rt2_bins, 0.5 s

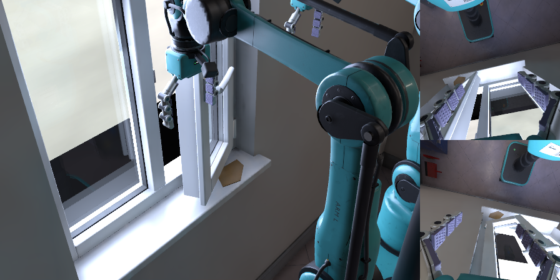R 478 -356 498, 0 0 -100, 0 100 0, 116. L 474 86 489, 1 1 -100, 2 100 1, 116. Camera -152 676 1051, 56 -58 -59, -73 -68 -3

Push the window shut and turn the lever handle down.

0 128 128 128 128 128 128 0 130 68 124 169 90 70 38
